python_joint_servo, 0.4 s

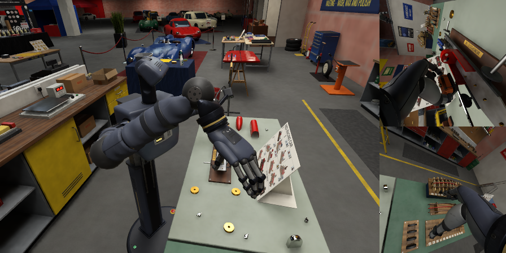R joints 117 31 -76 63 -102 94 -150, 647 -225 528, 0 0 -100, 100 0 0, 96, tips 15 -12 123, 21 106 124, 4 106 125, -13 107 122, -28 104 102. L joints -49 19 77 117 108 -87 -116, 190 512 140, 61 20 -77, -41 91 -9, 34, tips 17 -11 125, 15 -77 126, 6 -45 63, -10 -43 56, -22 -42 50. Torso joints 759. Base. Camera 821 -589 892, -57 65 -49, 76 65 -3
right.servo_j([2.035, 0.542, -1.325, 1.094, -1.778, 1.632, -2.615])
right.gripper.move(0.096)
right.move_thumb(0.015, -0.012, 0.123)
right.move_index(0.021, 0.106, 0.124)
right.move_middle(0.004, 0.106, 0.125)
right.move_ring(-0.013, 0.107, 0.122)
right.move_little(-0.028, 0.104, 0.102)
left.servo_j([-0.859, 0.324, 1.341, 2.043, 1.888, -1.512, -2.018])
left.gripper.move(0.034)
left.move_thumb(0.017, -0.011, 0.125)
left.move_index(0.015, -0.077, 0.126)
left.move_middle(0.006, -0.045, 0.063)
left.move_ring(-0.010, -0.043, 0.056)
left.move_little(-0.022, -0.042, 0.050)
torso.move(0.759)
base.move(0.000, 0.000, 0.000)

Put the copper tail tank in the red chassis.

right.servo_j([2.036, 0.541, -1.325, 1.092, -1.779, 1.633, -2.616])
left.servo_j([-0.853, 0.265, 1.400, 1.996, 1.764, -1.582, -2.032])
left.gripper.move(0.019)
left.move_thumb(0.017, -0.027, 0.123)
left.move_index(0.016, -0.062, 0.123)
left.move_ring(-0.010, -0.044, 0.055)
left.move_little(-0.021, -0.041, 0.051)
